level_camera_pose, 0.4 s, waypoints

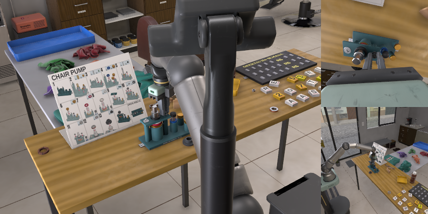R -30 743 1234, 0 100 0, 68 0 73, 13. Base. Camera 861, -3 51 86, 100 6 0
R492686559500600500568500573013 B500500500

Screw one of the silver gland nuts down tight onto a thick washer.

R492686558500600500600500495000
